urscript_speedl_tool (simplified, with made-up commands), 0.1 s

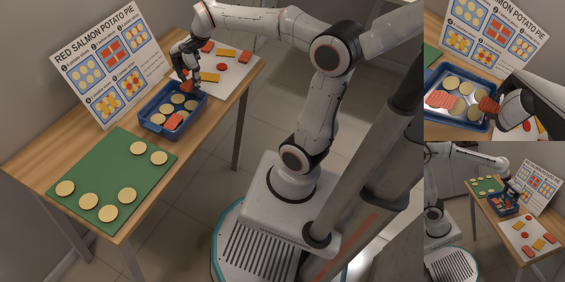R -58 798 937, 18 97 -14, -72 22 65, 19, tips 21 39 177, 22 95 178, 10 62 97, -14 58 86, -30 57 78. Base. Camera 909, 2 77 63, 100 -3 0

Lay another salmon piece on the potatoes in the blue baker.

speedl(in_tool([0.111, -0.022, 0.115, 0.14, -0.16, -0.62]), a=5)
rq_move(247)
set_thumb([0.000, 0.000, 0.000])
set_index([0.000, 0.000, 0.000])
set_middle([0.000, 0.000, 0.000])
set_ring([0.000, 0.000, 0.000])
set_little([0.000, 0.000, 0.000])
set_base([0.000, 0.000, 0.00])
